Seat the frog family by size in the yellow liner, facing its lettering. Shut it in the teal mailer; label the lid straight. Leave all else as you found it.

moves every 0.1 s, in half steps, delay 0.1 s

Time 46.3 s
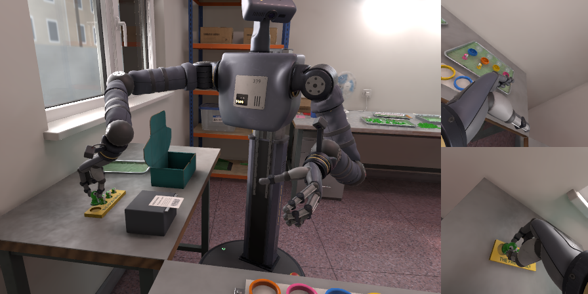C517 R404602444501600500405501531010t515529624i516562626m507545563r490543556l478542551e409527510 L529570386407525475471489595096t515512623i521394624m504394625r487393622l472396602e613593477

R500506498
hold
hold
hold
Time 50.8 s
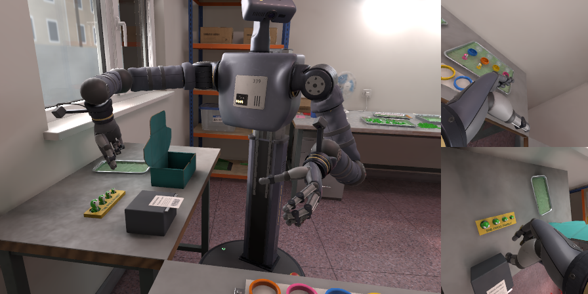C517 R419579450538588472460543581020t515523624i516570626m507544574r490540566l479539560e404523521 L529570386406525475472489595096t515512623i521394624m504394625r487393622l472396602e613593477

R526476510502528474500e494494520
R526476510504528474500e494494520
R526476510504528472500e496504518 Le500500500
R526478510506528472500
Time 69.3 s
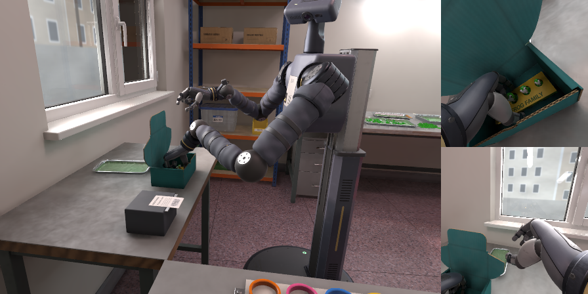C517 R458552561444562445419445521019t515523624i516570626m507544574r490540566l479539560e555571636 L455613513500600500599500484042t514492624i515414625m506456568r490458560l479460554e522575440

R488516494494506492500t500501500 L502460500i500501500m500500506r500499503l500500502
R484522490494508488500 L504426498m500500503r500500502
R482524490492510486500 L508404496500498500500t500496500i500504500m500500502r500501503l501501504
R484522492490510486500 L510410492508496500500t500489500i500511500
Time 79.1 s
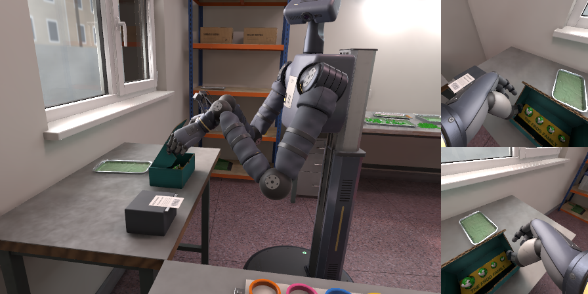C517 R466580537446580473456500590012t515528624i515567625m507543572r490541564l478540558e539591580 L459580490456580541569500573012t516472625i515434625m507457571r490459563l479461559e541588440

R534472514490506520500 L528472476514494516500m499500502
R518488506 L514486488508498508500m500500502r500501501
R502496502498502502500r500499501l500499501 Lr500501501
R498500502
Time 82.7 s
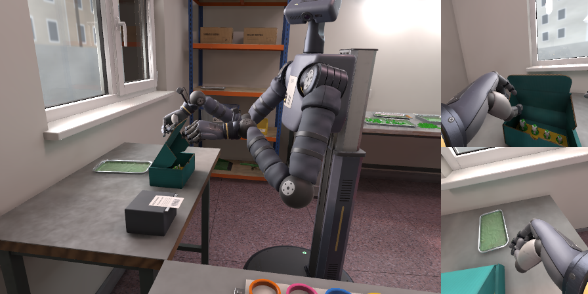C517 R437585556479575437415517550000t521544580i517548625m506543574r490540566l477539559e534580609 L470573504426560530566561543014t515474624i515433625m507457574r490460566l479461559e554590431

R473514428504470490500 L512482534474514520500
R487516412506474488500 L510476530474516518500
R495516406508478488500 L506470528474516518500e470484488
R499518404508478486500 L500460524474518516500
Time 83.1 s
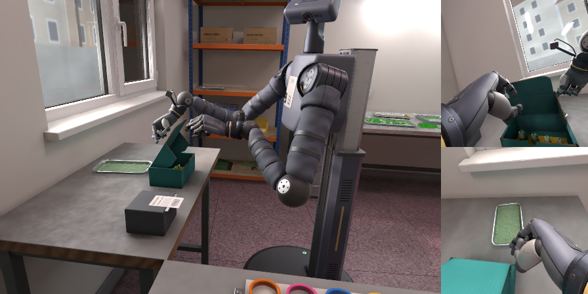C517 R433588540498578437408524531000t521544580i517548625m506543574r490540566l477539559e524575601 L473568511421554527560577522014t515474624i515433625m507457574r490460566l479461559e552589431

R501520408510478484500 L492452516474518514500
R499520424510480486500 L482448506476518510500
R498516444508484488500 L476448496480516506500
R496512468504488490500 L482462494486512504500
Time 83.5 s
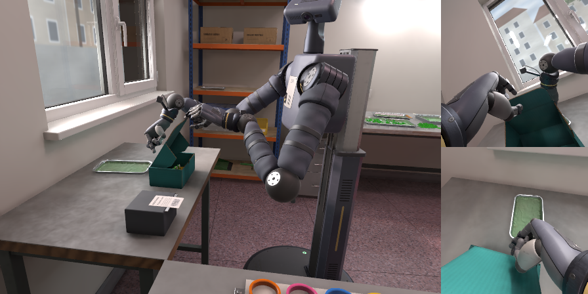C517 R433593523516581444407532519000t521544580i517548625m506543574r490540566l477539559e515570588 L470558513419552527554584500014t515474624i515433625m507457574r490460566l479461559e543583427

R496506486502492494500 L490478496492508504500e482472478
R498502498500496498500 L494490498e490484486
L498498500500502502500
R500500500
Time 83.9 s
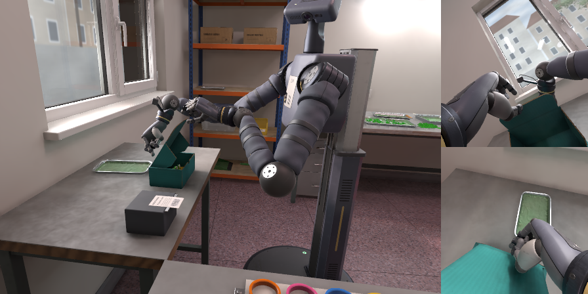C517 R433594520523581446408535514000t521544580i517548625m506543574r490540566l477539559e512567583 L468554512419551528552585493014t515474624i515433625m507457574r490460566l479461559e538577422

R500500500500500500500 L500500500500500500500
hold
hold
R504506500 L490518502t500497500i500504500
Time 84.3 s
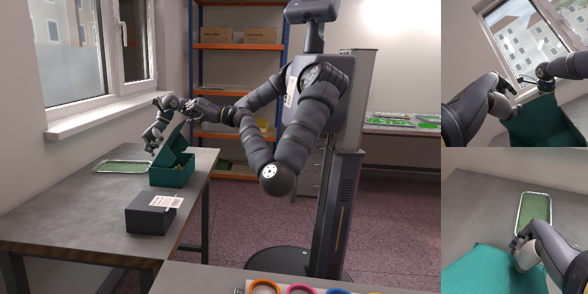C517 R433594519523581446408535514000t521544580i517548625m506543574r490540566l477539559e512567583 L467554512419551529551585492014t515474624i515433625m507457574r490460566l479461559e538577422

R508512498 L478536502498500500500i500504499
R510514498 L474544504t501487497i502513496m500500498r500500498l500500498
R510512498 L476538504t500496500i500504500m500500501r501500500l500500501
R508508500 L484526502t500499501i500499502r500500501l500500501
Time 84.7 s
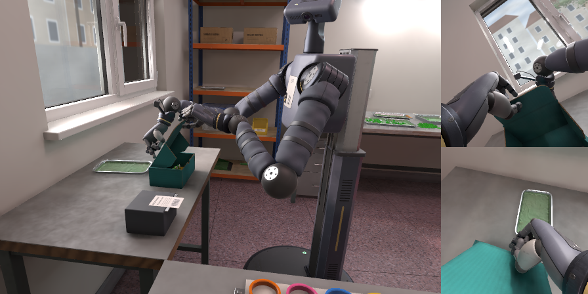C517 R434596519523581446408535514000t521544580i517548625m506543574r490540566l477539559e513568584 L463561513419552528552585492002t515466623i516442623m507457573r490460565l479461558e539578423

R506504500 L494510500t499501502i499498502r500500501
L498502500t500496499i500504499m500500499l500500499
Lt501487496i502514496m500500497r500500497l500500497
Lt500500501i500500501m499500500r499500500l501500500
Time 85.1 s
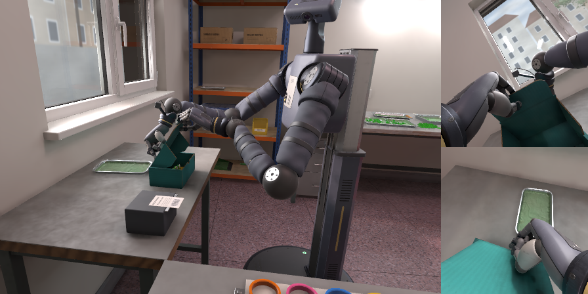C517 R435597519523581446408535514000t521544580i517548625m506543574r490540566l477539559e514569584 L462563513419552528552585492002t515466624i516441625m507457574r490460566l479461560e540579423

Lt500505501i499496501r500500501l500500501
Lt501494498i501506497m500499500r500500501l500500501
Lt502478492i504521491m500500497r500500497l500500498
Lt503471487i505527487
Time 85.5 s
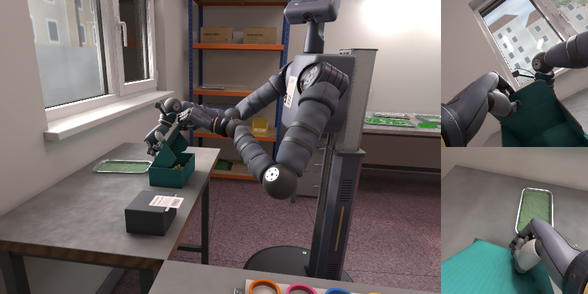C517 R435597519523581446408535514000t521544580i517548625m506543574r490540566l477539559e514569584 L461563513419552528552585492000t516462623i517446624m506456573r490460566l478461559e540579423

L500500500500500502500m500500497r500500497l501499497
R502500500 L502502500502500514500i505525487m500500497r500500497
L504506500506500528500m500500497l501499498e528518504
R504500500 L510510498506500534500m500500497r500500497l500500498
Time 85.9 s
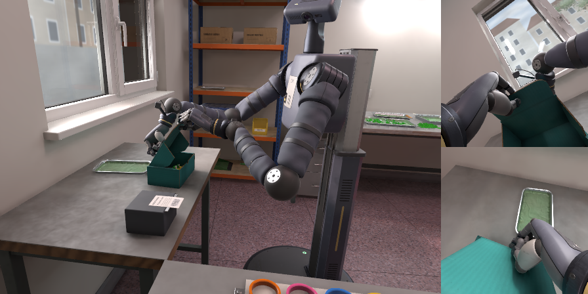C517 R435597519523581446408535514000t521544580i517548625m506543574r490540566l477539559e514569584 L461564513416546529546589493000t516459623i517447624m506456569r490460562l479460556e541580423

Ri500498499 L512514498504500534500m500500497l500500498
R504500500 L512516498504498534500m500500497r500499497l500500498
L512516498504498534500
R504500498 L510516500504500536500i505525486m500500497r500499498l500499498
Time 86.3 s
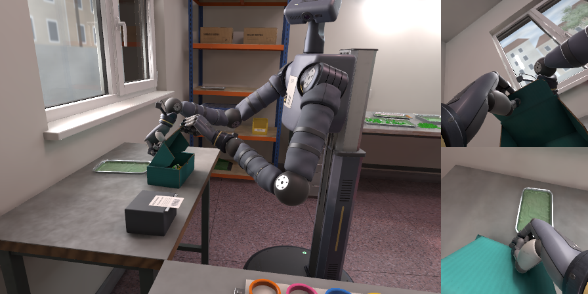C517 R436597519523581446408535514000t521544580i517549625m506543574r490540566l477539559e514570584 L464566513407523529523597497000t516459623i517447624m506456565r490459558l478460553e548584425

L508518500506500536500
L506516500506500536500
L504518500504500534500t503476488m500499499r500499499l500499499
R502500500i500496499 L506524500502500522500
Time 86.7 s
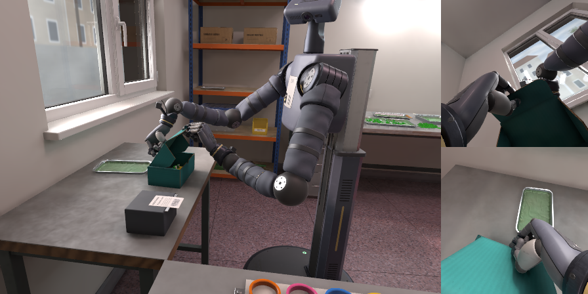C517 R436597519523581446408535514000t521544580i517549625m506543574r490540566l477539559e514570584 L466569513405498530498600500000t516459623i517446624m506456563r490459557l478459551e548586427

R504500500 L508532498
R506500500i500497499 L508538498
R506502500i501496498 L504544498t502478490i505527486r499499499
R504504498 L498544500
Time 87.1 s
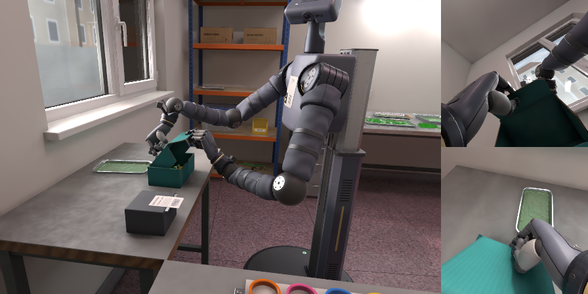C517 R437597519522581446407535514000t521544580i517551625m506543574r490540566l477539559e515570585 L468574512405491530491600501000t516457622i517446624m506455563r490458556l478458551e548587429

R504504498 L494538500498500494500
R506504498500498498500i500497499 L492532500498500490500
L494528500498498488500t502481492i503518491
R506502498502500502500i500497499 L500526498498498486500t501492497i501506497
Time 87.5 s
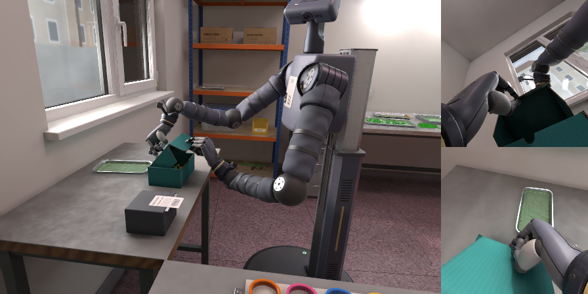C517 R437597519522581446407535514000t521544580i517549625m506543574r490540566l477539559e515570585 L468581512405494531494600501000t515460623i517448624m506455563r489457556l478458551e549587430

R504504498502500508500 L502526500496498480500t500500499i500499500
R504504500502498514500i501495498 L500524500494498476500t500501499i500499500
R506504500502498518500i501495498 L498520500494500474500i500501500
R506504498504500522500e518516520 L498518498496500470500t501500500i500502499
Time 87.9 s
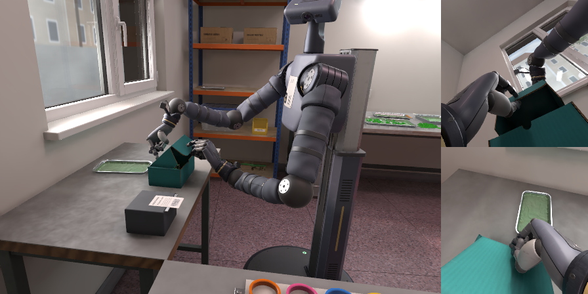C517 R437597519516583447405527514000t521544580i517549625m506543574r490540566l477539559e516572586 L470586512405507531507600499001t515464623i517441625m506455563r489457556l478458551e552588428

R506502498504500522500i500497499 L498522498494498464500t501504500i500499499m500500501r500500501l500500501
R506504498504500522500 L498524498494498462500t500507500i499497499m500501505r500501504l501502503
R504504498504500522500 L496524498494498462500t500505500i499499499m500501504r500501503l501503505
R504504498502500520500i500497499 L492520498494500462500t500508500i499495499m500501507r500502506l500501503e508498490
